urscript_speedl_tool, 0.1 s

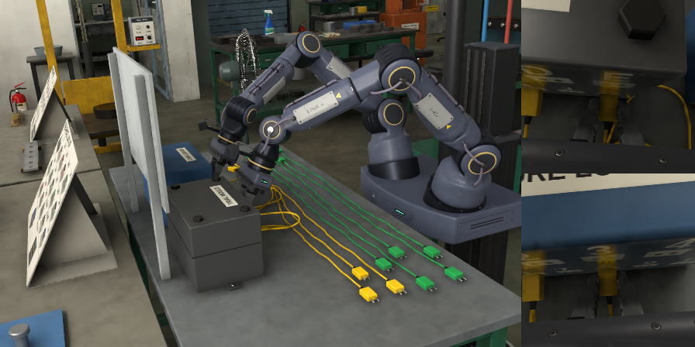R -180 550 1449, -47 87 -18, -37 -1 93, 21. L -87 549 1219, -46 87 -18, -36 0 93, 21. Camera 1456, -2 35 94, 100 6 0

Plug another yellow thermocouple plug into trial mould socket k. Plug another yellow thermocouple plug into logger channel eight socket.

speedl(in_tool([0.001, 0.000, 0.001, 0.00, 0.00, 0.00]), a=5) # right
rq_move(172) # right
speedl(in_tool([0.001, 0.000, 0.001, 0.00, 0.00, 0.00]), a=5) # left
rq_move(172) # left
